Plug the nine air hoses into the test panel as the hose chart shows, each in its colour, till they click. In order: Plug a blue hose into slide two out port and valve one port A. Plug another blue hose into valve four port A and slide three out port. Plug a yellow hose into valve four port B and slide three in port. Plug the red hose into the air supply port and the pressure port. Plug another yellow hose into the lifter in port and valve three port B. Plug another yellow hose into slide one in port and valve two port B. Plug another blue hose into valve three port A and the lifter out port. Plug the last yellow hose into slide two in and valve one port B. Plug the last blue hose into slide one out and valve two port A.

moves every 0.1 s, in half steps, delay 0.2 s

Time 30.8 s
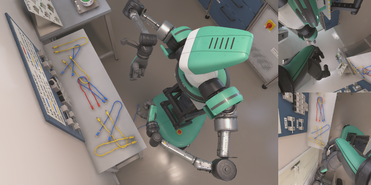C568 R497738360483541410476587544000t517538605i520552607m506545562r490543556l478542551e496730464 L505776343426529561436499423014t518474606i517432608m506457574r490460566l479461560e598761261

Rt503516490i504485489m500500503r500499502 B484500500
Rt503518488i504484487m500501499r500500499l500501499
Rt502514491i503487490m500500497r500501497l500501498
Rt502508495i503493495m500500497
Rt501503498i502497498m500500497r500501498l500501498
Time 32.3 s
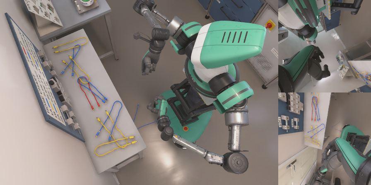C568 R503739364483541411477586544000t519543605i519552608m507543568r490541559l479541553e503730468 L512777346427529561436500423014t518474606i517432608m506457574r490460566l479461560e605761265

Rt524538478i507576484m497607525r491590544l486547548
Rt507533478i509544478m500590495r494598510l479579522
Rt501521485i506515487l484568497
Rt497510492i503506494m501512490l495538481
Rt498503499i501504495m500508492r500509492l501512490
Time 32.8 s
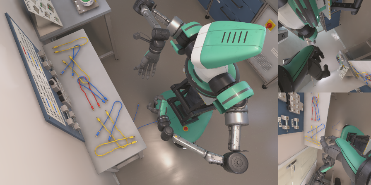C568 R503739363483541411477586544028t557600575i526640601m504646609r483635606l460610597e503730468 L512777346427529561436500423014t518474606i517432608m506457574r490460566l479461560e605761265

R500502500t499501499m500506494r499506494l501506494 L500502500
R500508500t499501500e491516495 L500508500e500516500
R497520499t499501501e484534487 L500520500e497534499
R497532499t501501501e481550484 L500532500e497550497
R497540499t500501501e478558483 L497540499e495558493
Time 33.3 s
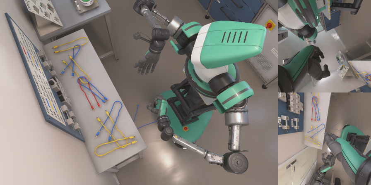C568 R503740363483541411477586544031t556603574i527644597m504653602r482645598l460623585e502733467 L512779346427529561436500423014t518474606i517432608m506457574r490460566l479461560e605764265

R497546499e478564483 L497546499e495564493
R497556499501500497500e476568484 L499556498502500499500e495568493
R499560498t500500499e477570486 L500560500e495570493
R499556498t499501500e476568484 L500556500e495568493
R500546500t500501500e479560485 L500546500499500498500e492562492
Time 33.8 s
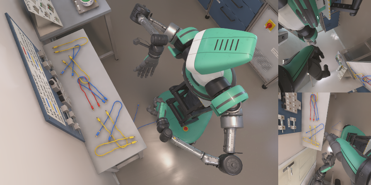C568 R502754363483542411478586545030t557603574i527644597m504653602r482645597l460623585e496749464 L511792346427529561436501423014t518474606i517432608m506457574r490460566l479461560e604780263

R500546500e479560485 L499546498e494560492
R500548500e479560485 L500548500e494560492
R499546498e478558483 L500546500e494558492
R500544500e480556482 L500544500e494558492
R500544500e480556482 L500544500e492558492
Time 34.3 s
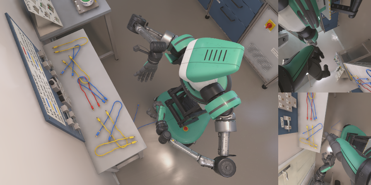C568 R502765363483542411478586545030t557603574i527644597m504653602r482645597l460623585e491765460 L511803346427530561436501423014t518474606i517432608m506457574r490460566l479461560e603795261

R500542500t499500500e480554482 L500542500e492556492
R500544500e480552482 L500542500e492556492
R500542500e480552482 L500542500e492556490
R500544500e476556479 L501544502e492560490
R500544500e476556478 L500544500e492560490
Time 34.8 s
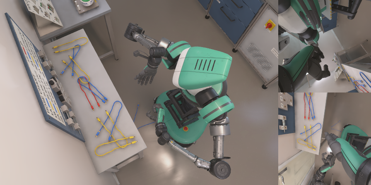C568 R502776363483542411478586545030t555604574i527644597m504653602r482645597l460623585e485778455 L511814346427530561436501423014t518474606i517432608m506457574r490460566l479461560e601809259

R500544500e477556477 L500544500e492560490
R502544499e477554477 L500542500e492560490
R502540499e477552477 L503540501e492558490
R502540499e477550475 L502540499e492558490
R501542502e476552473 L503542501e489560489
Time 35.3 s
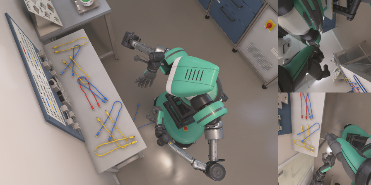C568 R502788363483542411478586545030t555604574i527644597m504653602r482645597l460623585e480792450 L511826346427530561436501423014t518474606i517432608m506457574r490460566l479461560e599824257

R501544502e475556471 L501544502e489564489
R503542501e476552469 L501542502e487564490
R504532500e478544468 L503534501e487562490
R505524502e480536467 L503524501499500503500e485556489
R503512503499500503500e486524476 L503512501e489538494
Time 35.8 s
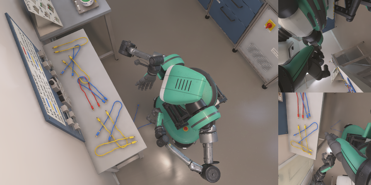C568 R502798363483542411478586545030t555604574i527644597m504653602r482645597l460623585e474804442 L511836346427530561436501423014t518474606i517432608m506457574r490460566l479461560e596840254

R505502502e494510485 L503502501e495518498
L503496503
hold
hold
hold
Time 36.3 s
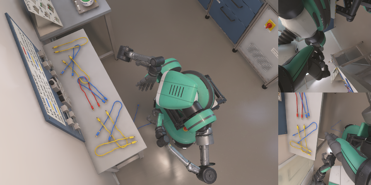C568 R503799364482541411476586545030t555604574i527644597m504653602r482645597l460623585e472807439 L512837347426530561436499423014t518474606i517432608m506457574r490460566l479461560e594845253

R496504502
R486512514497502497500e506516541
R475522530493502494500e517528577
R468530539493504494500e529534601
R467532542496506495500e535534600
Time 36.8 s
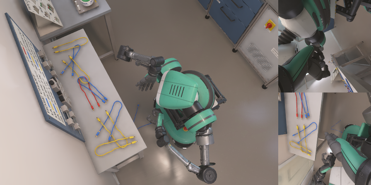C568 R501802366482540410478588543030t555604574i527644597m504653602r482645597l460623585e473810446 L512838346426530561436500423014t518474606i517432608m506457574r490460566l479461560e595845253

R461534546498514496500e543534595
R452538557500520496500e550538590
R448540563502526495500e557536587
R450544568506528493500
R453550576507532491500
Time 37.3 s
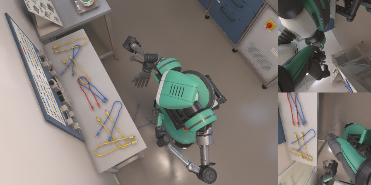C568 R491810377474538411486589543030t555604574i527644597m504653602r482645597l460623585e485819470 L512838346427530561436500423014t518474606i517432608m506457574r490460566l479461560e594845253

R454560584507532486500
R460568586505532481500
R463574584500528474500
R470582579491524467500
R475594575482520462500
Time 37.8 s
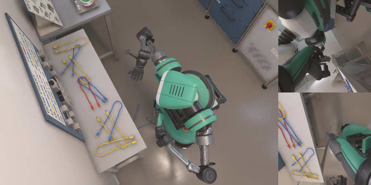C568 R478826399457547423512588546030t555604574i527644597m504653602r482645597l460623585e517823492 L512838346427530561436500423014t518474606i517432608m506457574r490460566l479461560e594845253

R476606573474518459500
R472612570471518460500
R465614568473518466500
R461614568480516472500e532502498
R460614566488512481500e506502500
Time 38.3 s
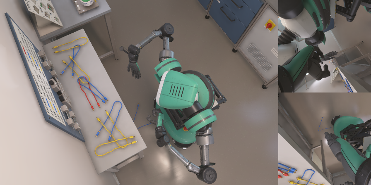C568 R471852417459542419546586522030t555604574i527644597m504653602r482645597l460623585e548824495 L512838346427530561436500423014t518474606i517432608m506457574r490460566l479461560e594845253

R462614565495510487500e492500501
R467614561501506493500e484498502
R470618558507502497500e473500503
R475620554512498504500e470502501
R481622549513494505500e467504503
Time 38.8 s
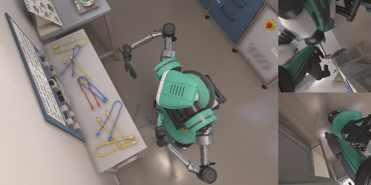C568 R462881433458542419556582514030t555604574i527644597m504653602r482645597l460623585e547824495 L512838346426530561436500423014t518474606i517432608m506457574r490460566l479461560e595845253

R489624541515490509500e464508502
R495628535514484514500e460510502
R503634523516480517500e454514499
R507632512515478520500e452516498
R516630498515476520500e444522495
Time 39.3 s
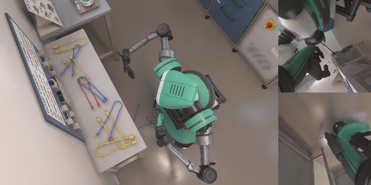C568 R461914443463546419545585528030t555604574i527644597m504653602r482645597l460623585e537827495 L512838346427530561436500423014t518474606i517432608m506457574r490460566l479461560e595845253

R523628486513474521500e426518489
R529624471511474521500e398506479
R535618464509476522500e383506468
R531586466507484517500e407512469
R522554476505492511500e441514477
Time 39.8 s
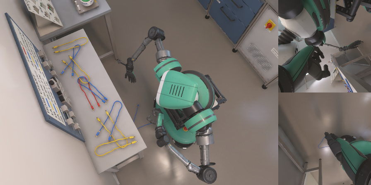C568 R466943440472548417523588542030t555604574i527644597m504653602r482645597l460623585e517831492 L512838346426530561436500423014t518474606i517432608m506457574r490460566l479461560e595845253

R515534483502496506500
R513532484502496506500
R512532482502496506500
R514532486504496505500
R514534486504494505500
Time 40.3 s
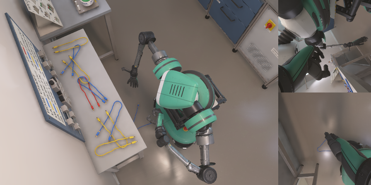C568 R472956434474548416511588546030t555604574i527644597m504653602r482645597l460623585e506835487 L512838346427530561436500423014t518474606i517432608m506457574r490460566l479461560e595845253

R523550473503494507500e462536470
R539572458505492511500e457562459
R553592450507494512500e459584448
R558596446512494513500e465596436
R565598447515496509500e476600432
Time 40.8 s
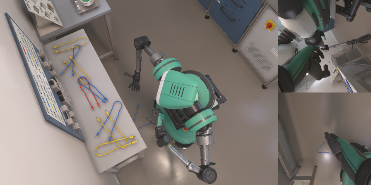C568 R478968427475548416503587549030t555604574i527644597m504653602r482645597l460623585e496847478 L512838346427530561436500423014t518474606i517432608m506457574r490460566l479461560e595845253

R567592448516498507500
R566582455517500504500
R558568463516498502500
R551558471515498500500
R546550475514498498500e516552459
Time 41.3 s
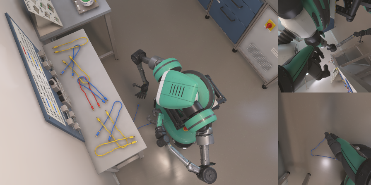C568 R495993414474557422495580560030t555604574i527644597m504653602r482645597l460623585e493869461 L512838346427530561436500423014t518474606i517432608m506457574r490460566l479461560e595845253

R539538480513500499500e519540473
R522520491e512522487
hold
hold
hold
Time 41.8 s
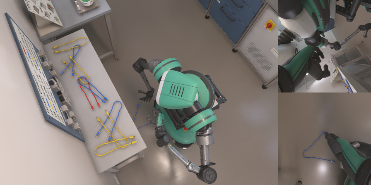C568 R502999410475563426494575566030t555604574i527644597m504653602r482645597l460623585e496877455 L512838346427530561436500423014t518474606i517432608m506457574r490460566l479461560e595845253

L505480491
L509462485
L511450480
L511450480
L509454481
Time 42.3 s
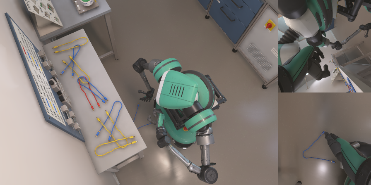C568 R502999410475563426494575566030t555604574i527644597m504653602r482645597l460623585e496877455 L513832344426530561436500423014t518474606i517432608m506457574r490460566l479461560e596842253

L509462485
L505476491
hold
hold
hold
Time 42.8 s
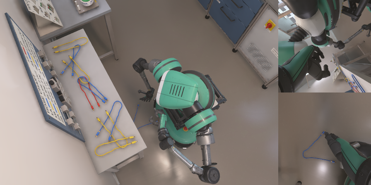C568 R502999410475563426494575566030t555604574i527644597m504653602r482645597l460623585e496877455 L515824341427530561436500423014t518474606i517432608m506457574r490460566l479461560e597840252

hold
hold
L500502500
hold
hold
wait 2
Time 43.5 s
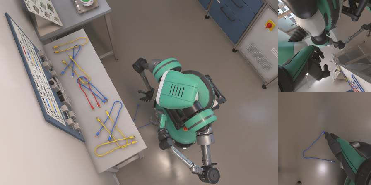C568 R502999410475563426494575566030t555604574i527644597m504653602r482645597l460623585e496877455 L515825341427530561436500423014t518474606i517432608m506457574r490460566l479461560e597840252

B504499500
B512496500
B522493500
B529491500
B534490500
B536490500
B535490500
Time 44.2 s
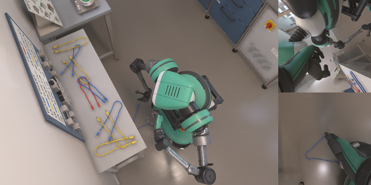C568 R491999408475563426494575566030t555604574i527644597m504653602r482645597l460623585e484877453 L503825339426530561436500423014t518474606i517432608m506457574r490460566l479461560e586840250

B532491500
B527492500
B519494499
B509497500
hold
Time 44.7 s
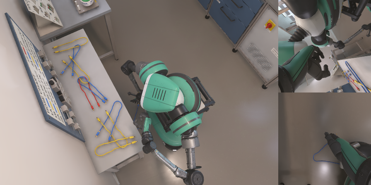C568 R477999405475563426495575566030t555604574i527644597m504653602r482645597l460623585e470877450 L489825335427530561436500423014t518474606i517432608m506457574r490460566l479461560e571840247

hold
hold
hold
hold
hold
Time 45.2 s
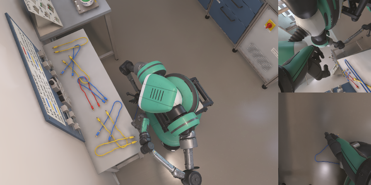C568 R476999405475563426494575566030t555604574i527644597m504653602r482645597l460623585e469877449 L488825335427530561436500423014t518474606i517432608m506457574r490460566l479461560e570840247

R504514500
R510530502499498498500
R517548504
R518558506500498496500
R521566504500496496500
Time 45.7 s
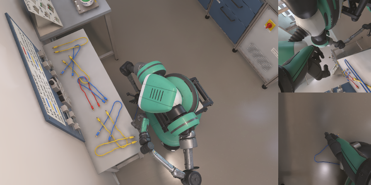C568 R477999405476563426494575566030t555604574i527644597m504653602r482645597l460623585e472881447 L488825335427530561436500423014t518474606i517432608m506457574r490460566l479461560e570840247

R519568505500496496500
R519562505
R517552504
R512538504
R510528502502500499500
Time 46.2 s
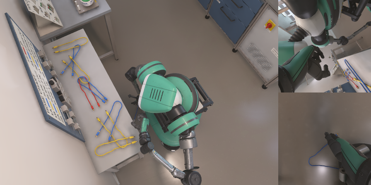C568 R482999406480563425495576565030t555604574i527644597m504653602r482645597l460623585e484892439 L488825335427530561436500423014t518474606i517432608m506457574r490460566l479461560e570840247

R505516502
R503506501
hold
hold
hold
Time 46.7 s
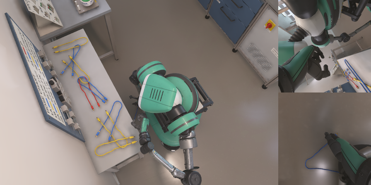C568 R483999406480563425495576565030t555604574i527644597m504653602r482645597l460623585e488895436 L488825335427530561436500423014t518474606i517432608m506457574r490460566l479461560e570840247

hold
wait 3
Re511500511
Re521502519
Re527502523
Re526502522
